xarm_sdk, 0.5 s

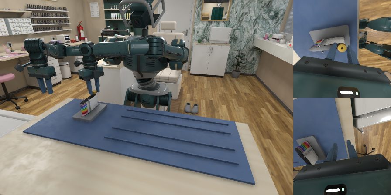R 496 -351 128, 0 0 -100, -1 -100 0, 30. L 394 -162 109, 0 0 -100, -92 38 0, 32. Base. Camera 1073 310 442, -87 -25 -43, -27 96 0
right.set_servo_cartesian([496.1, -350.7, 128.1, -179.7, -0.3, -0.6])
right.set_gripper_position(232)
left.set_servo_cartesian([393.6, -161.6, 109.1, 180.0, -0.1, -112.5])
left.set_gripper_position(249)
base.move(0.0, 0.0, 0.0)

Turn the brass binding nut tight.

left.set_servo_cartesian([393.6, -161.7, 109.0, 179.9, -0.1, -137.3])
left.set_gripper_position(2)
